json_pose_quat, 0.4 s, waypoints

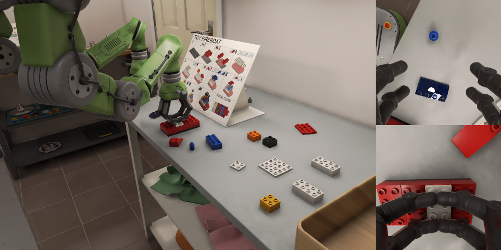R 468 -35 36, 1 0 -100, -96 26 -1, 0, tips 18 -8 130, 18 5 130, -18 5 130, -18 -6 130. L 499 183 76, 0 0 -100, 95 31 0, 78, tips 19 47 146, 18 -47 147, -18 -47 146, -18 47 147. Base. Camera -127 -745 469, 61 66 -44, 71 -70 -7
{"right": {"position": [0.468, -0.035, 0.036], "rotation": [0.004, -0.607, 0.794, -0.001], "gripper": 0.000, "thumb": [0.018, -0.008, 0.130], "index": [0.018, 0.005, 0.130], "middle": [-0.018, 0.005, 0.130], "ring": [-0.018, -0.006, 0.130]}, "left": {"position": [0.499, 0.183, 0.076], "rotation": [0.001, -0.587, -0.810, 0.002], "gripper": 0.078, "thumb": [0.019, 0.047, 0.146], "index": [0.018, -0.047, 0.147], "middle": [-0.018, -0.047, 0.146], "ring": [-0.018, 0.047, 0.147]}, "base": [0.000, 0.000, 0.000]}

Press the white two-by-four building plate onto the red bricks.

{"right": {"position": [0.465, -0.036, 0.021], "rotation": [0.001, -0.607, 0.795, -0.001], "thumb": [0.018, -0.004, 0.128], "index": [0.018, -0.001, 0.127], "middle": [-0.018, -0.001, 0.127], "ring": [-0.018, 0.000, 0.127]}, "left": {"position": [0.500, 0.183, 0.075], "ring": [-0.018, 0.046, 0.147]}}
